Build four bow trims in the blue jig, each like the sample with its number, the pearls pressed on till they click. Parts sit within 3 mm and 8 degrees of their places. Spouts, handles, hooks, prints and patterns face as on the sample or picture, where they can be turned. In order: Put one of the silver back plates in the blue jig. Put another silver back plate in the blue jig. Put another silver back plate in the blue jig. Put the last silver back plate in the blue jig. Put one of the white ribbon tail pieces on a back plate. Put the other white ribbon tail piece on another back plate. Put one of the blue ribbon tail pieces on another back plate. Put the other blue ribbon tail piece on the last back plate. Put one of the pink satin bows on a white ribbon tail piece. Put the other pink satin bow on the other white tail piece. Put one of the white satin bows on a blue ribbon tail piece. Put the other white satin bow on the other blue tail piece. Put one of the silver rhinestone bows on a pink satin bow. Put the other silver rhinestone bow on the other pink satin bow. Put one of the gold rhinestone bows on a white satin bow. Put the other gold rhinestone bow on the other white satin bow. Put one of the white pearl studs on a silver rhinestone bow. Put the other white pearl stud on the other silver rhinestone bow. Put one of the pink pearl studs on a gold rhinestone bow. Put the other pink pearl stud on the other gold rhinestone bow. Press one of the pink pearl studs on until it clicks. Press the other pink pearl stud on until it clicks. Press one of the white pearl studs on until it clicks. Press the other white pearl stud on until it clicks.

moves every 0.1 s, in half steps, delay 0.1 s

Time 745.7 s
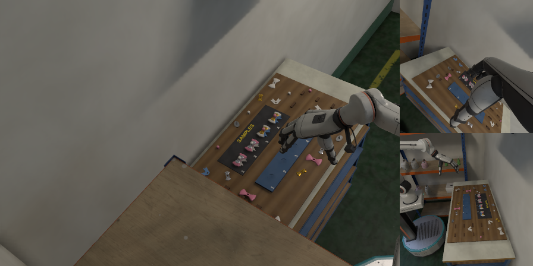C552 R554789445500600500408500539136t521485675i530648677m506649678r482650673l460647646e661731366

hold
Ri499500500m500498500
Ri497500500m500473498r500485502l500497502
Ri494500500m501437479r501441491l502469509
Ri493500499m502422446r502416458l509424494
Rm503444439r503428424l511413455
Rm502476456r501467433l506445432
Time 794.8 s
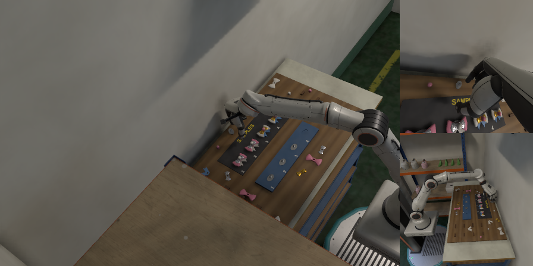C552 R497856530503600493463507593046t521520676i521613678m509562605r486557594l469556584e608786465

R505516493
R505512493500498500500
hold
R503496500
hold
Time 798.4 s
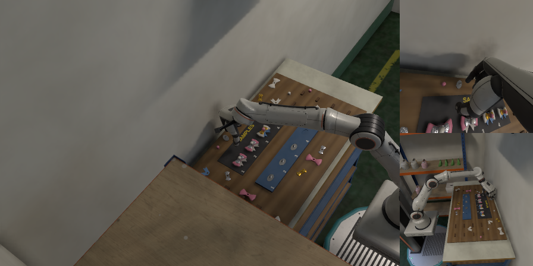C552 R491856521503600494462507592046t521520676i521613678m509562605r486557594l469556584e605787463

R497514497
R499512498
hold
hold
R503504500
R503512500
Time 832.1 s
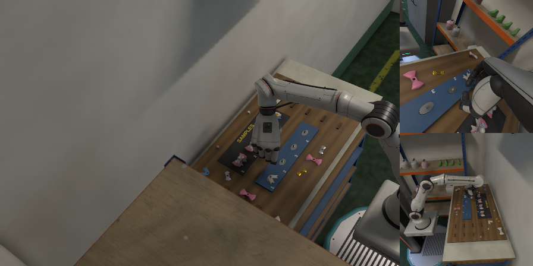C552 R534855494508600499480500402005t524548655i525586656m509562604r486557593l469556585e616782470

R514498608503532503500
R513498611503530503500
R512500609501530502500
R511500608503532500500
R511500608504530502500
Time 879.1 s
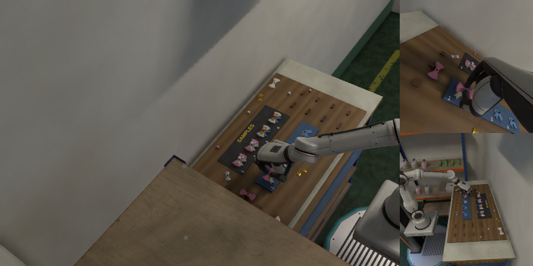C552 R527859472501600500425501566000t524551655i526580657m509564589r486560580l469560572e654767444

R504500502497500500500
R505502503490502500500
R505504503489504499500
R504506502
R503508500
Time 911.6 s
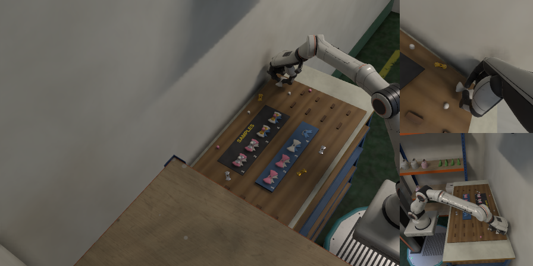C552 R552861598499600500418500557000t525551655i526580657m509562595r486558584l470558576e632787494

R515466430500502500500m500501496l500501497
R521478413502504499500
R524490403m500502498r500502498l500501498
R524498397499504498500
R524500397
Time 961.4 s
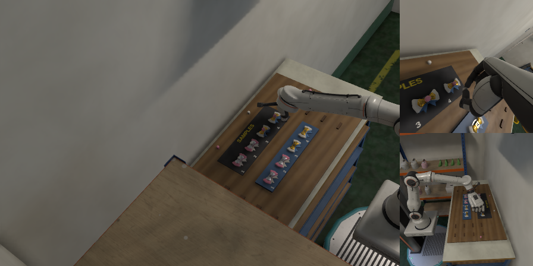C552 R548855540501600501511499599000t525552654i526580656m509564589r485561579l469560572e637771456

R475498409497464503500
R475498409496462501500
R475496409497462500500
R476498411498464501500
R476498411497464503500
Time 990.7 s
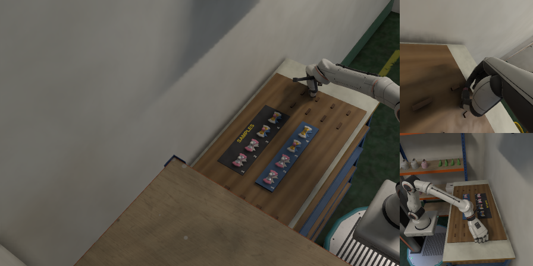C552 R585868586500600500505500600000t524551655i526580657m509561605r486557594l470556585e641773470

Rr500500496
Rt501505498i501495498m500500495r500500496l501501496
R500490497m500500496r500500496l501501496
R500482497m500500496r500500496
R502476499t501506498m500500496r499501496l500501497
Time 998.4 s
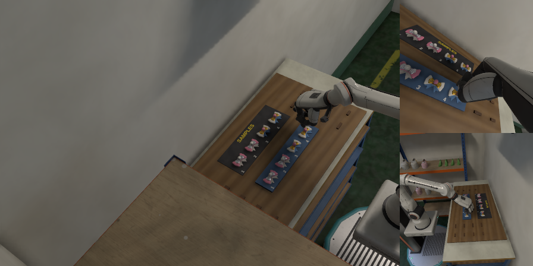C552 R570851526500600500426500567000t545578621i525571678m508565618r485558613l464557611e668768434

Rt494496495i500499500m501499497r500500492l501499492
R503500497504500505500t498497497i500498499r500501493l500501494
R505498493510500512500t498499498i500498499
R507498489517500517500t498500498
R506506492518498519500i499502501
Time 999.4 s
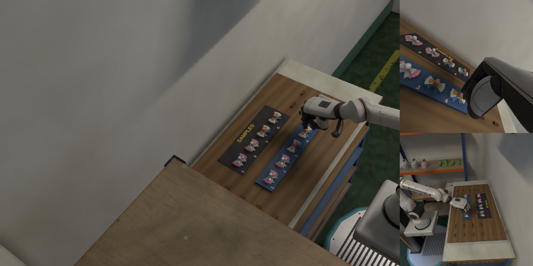C552 R570854525481597517428474564000t530563614i525568677m509562606r486557594l469555585e677772424

R500510500
R502512499
R504516499
R504520499i499502501
R502524499
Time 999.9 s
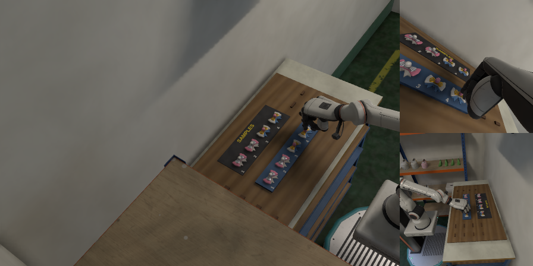C552 R570855525480596518428473564000t530563614i525566676m509562606r486557594l469555585e677772424

R502526499i499502501
Ri500501500
hold
Ri499503501
hold
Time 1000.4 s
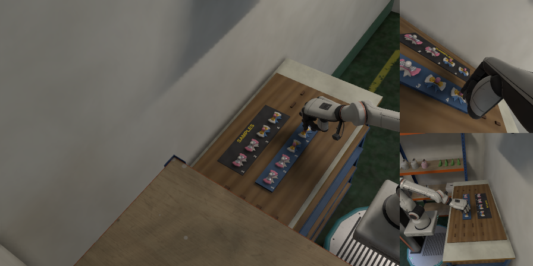C552 R570856525479596518428472564000t530563614i525566676m509562605r486557594l469555585e677772424

R503520497i499505501
R502512499
R500504500i499503501
R498496501i499505502
R498488501i499504501
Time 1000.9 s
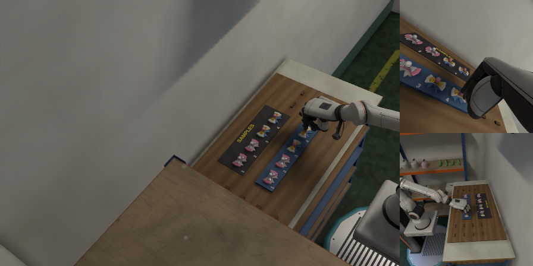C552 R570855525480596518428473564000t530563614i525567677m509562605r486557594l469555585e677772424

R500482500
R495480494i500501500
R483480480i500501500
R470484463
R460490448
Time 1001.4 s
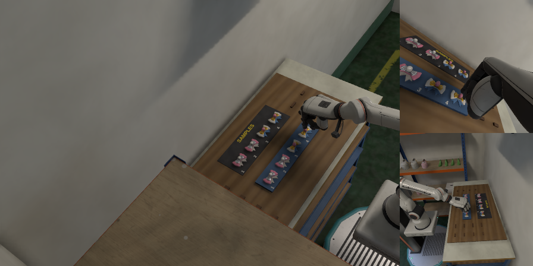C552 R568851523480597517428474564000t530563614i525566676m509562605r486557594l469555585e678772423

R455498442i499502501
R456504443
R465512454
R479520471
R490522488
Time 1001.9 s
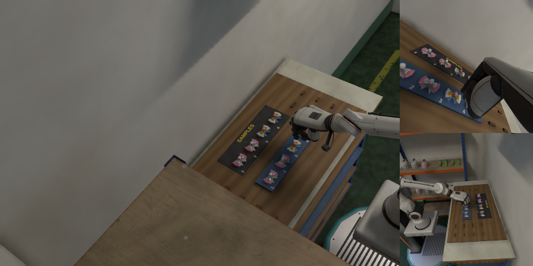C552 R558851509481597518428474564000t530563614i524567677m509562605r486557594l469555585e683772429

R496514495
R500508500
R503510500
R503512500
R503514500
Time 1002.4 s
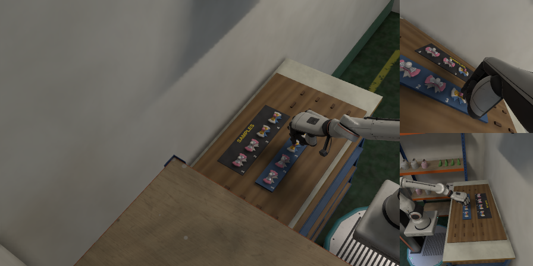C552 R556855507481597518428474564000t530563614i524568677m509562605r486557594l469555585e682772431

R503520500
R504524499
R504526499
hold
Ri500499500
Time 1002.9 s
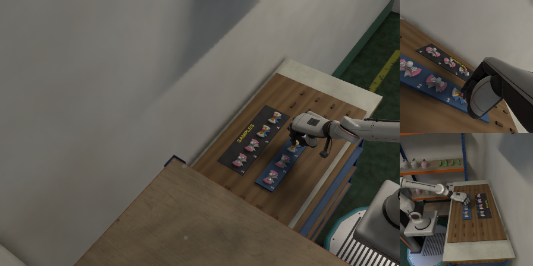C552 R556856507479596518428472564000t530563614i524568677m509562605r486557594l469555585e682772431

hold
Ri501500500
R504520502i500501500
R504512502
R501502502
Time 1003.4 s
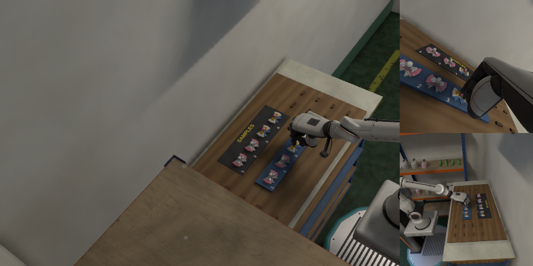C552 R556856507479596518428473564000t530563614i525567676m509562605r486557594l469555585e682772430

R500494503i499503501
R501488502
R501482502
R495480494i500501500
R485480481
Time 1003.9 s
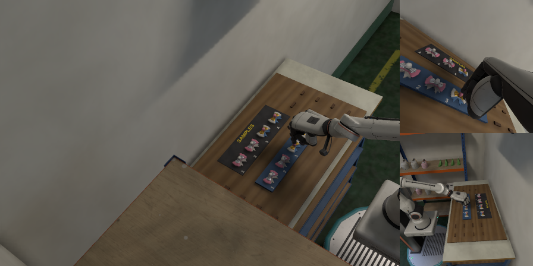C552 R556853507481597517428474564000t530563614i524568677m509562605r486557594l469555585e683772430

R472484463
R460492448
R455498442
R457504445
R466512455
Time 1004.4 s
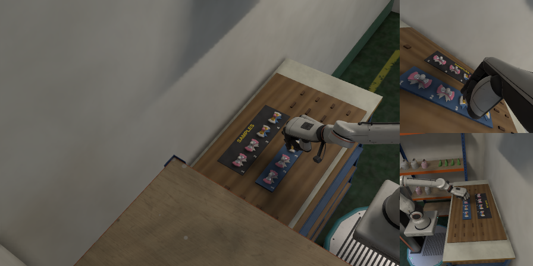C552 R548850496481596518428474565000t530562614i525565676m509562605r486557594l469555585e682771436

R480520472
R493520488
R497514497
R500508500
R503510500
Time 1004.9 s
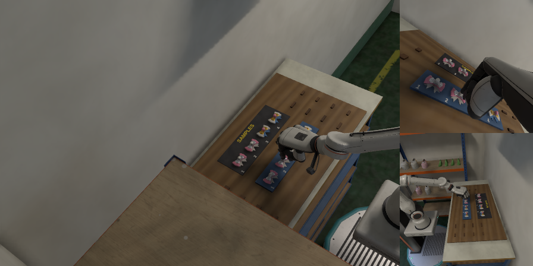C552 R542854489481596518428474565000t530562614i525565676m509562605r486557594l469555585e678770440

R503512500
R503514500
R504520502i499503501
R506524501i499504501
R506526501
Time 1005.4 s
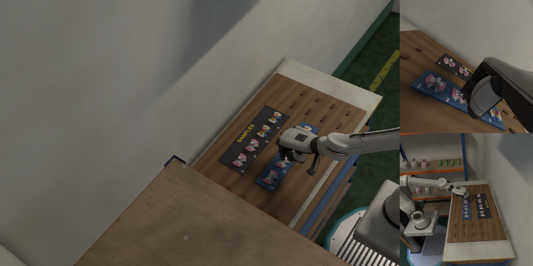C552 R542855489480596518428473564000t530562614i525566676m509562605r486557594l469555585e678770440

Ri499504501
Ri499505502
R504526502
R504526502i499504501
hold
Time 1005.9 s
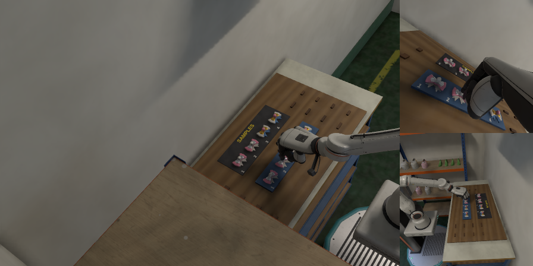C552 R543855489479596518429472564000t530563614i524569677m509562605r486557594l469555585e678770440

R503522503i500501500
R503514503i500498499
R501504504
R501496504i500499500
R500488503
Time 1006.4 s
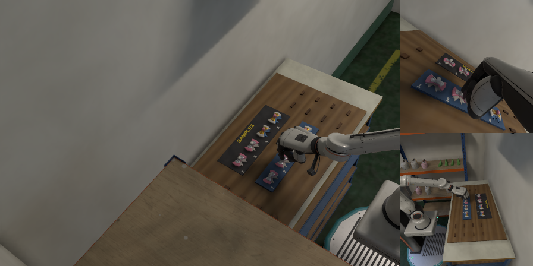C552 R543855489480596518428473564000t530563614i524569677m509562605r486557594l469555585e678770440

R501482502i500499500
R495480494i500499500
R485480481
R471484464
R460492448
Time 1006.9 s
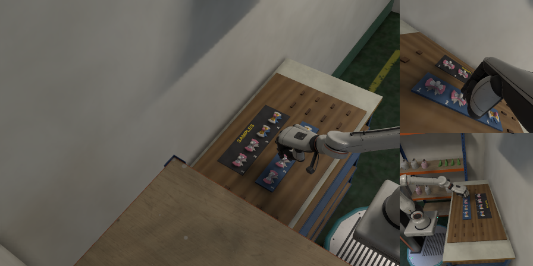C552 R541851488480596518428474565000t530563614i524568677m509562605r486557594l469555585e678770440

R455500442
R456504443
R466510455
R480518472
R493520488
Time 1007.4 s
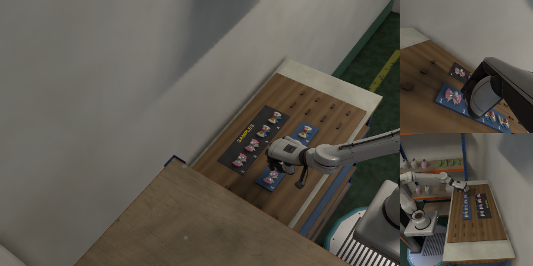C552 R530851473481596518428474565000t530563614i524567677m509562605r486557594l469555585e668768444

R499514498
R501508502
R503508500
R503512500
R503516500
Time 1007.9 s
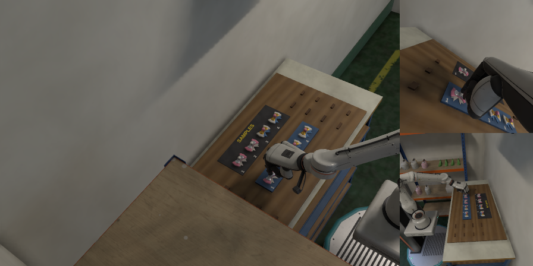C552 R529855472480596518428474565000t530563614i524567677m509562605r486557594l469555585e666768444

R504520502
R506526501
R506528501
hold
hold
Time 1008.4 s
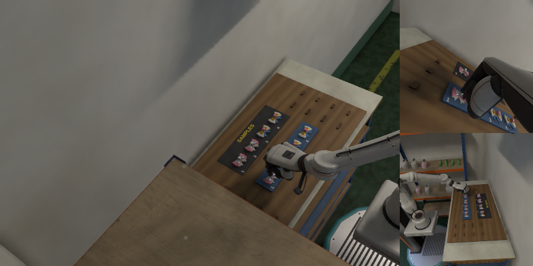C552 R529855471479596518429472564000t530563614i524568677m509562605r486557594l469555585e666768444

R503516503499500496500
R503508503
R501500504
R500492503
R501486502
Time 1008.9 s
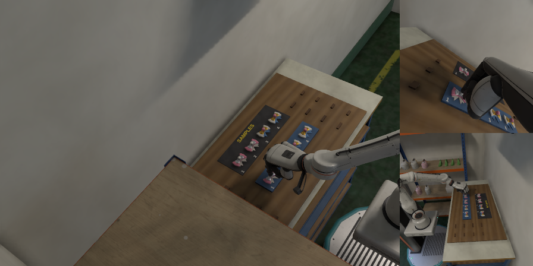C552 R529855472480596518428473564000t530563614i524568677m509562605r486557594l469555585e666768444

R500478500499500498500
R487468487495500494500
R473460473490500488500
R464452460490500488500
R458446452490500490500
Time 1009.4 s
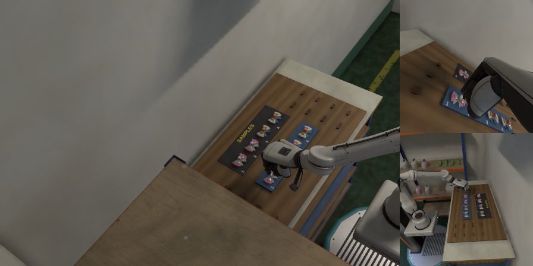C552 R526848469485598514427480565000t530563614i524567677m509562605r486557594l469555585e663767444

R455442449491500492500
R457442450492500491500
R458442449492500491500
R458444449491498492500
R458442452491498492500
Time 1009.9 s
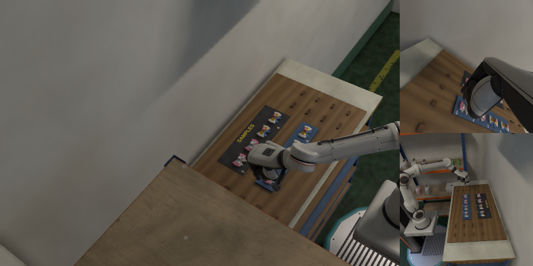C552 R515833454495600506426492567000t530563614i524567677m509562605r486557594l469555585e649768443

R462446454491500492500
R477468472
hold
hold
hold
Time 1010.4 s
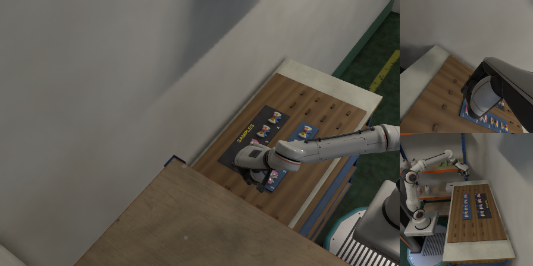C552 R507823444500600501426500567000t530563614i524567677m509562605r486557594l469555585e637770441

hold
hold
R503496503
hold
hold
R503498500
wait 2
Rt500500503i499505501m500500501
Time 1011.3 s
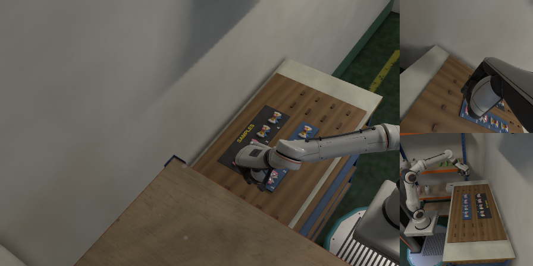C552 R507823444500600500425500567000t530563614i524567677m509562605r486557594l469555585e637770441

Rt499498524i498524506m499501516r500498507l500499501
Rt496475554i499545507m497516546r499501534l501496520
Rt493435558i500565502m497558566r497538570l498514555
Rt494430536i504552497m496576554r496575569l491559566
Rt496447509i507538494m500562525r498588541l490588541
Rt498477498m501532503r500549511l493575507
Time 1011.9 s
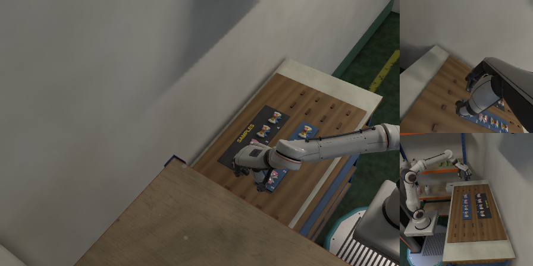C552 R507823444500600500425500567092t523508678i524631681m505611674r483589664l466569641e637770441

Rt499491498m501516499r500521498l500534493
Rr500510498l501514493
hold
hold
hold
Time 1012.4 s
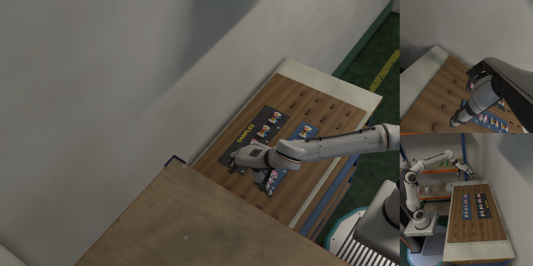C552 R507823444500600500425500567136t521485675i530647677m506648678r482649673l460646646e637770441

hold
hold
hold
hold
hold
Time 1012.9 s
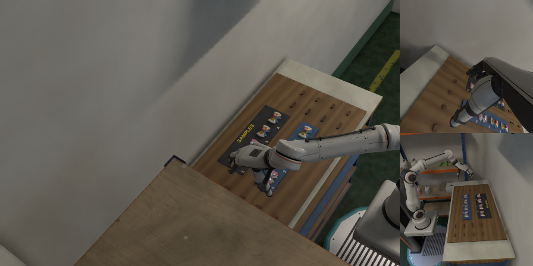C552 R507823444500600500425500567136t521485675i530647677m506649678r482650672l460648645e637770441

hold
hold
hold
hold
hold
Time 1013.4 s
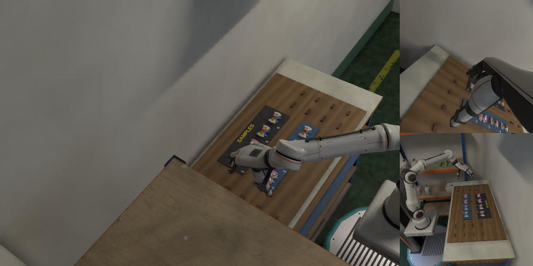C552 R507823444500600500425500567136t521485675i530647677m506649678r482650672l460648645e637770441

done
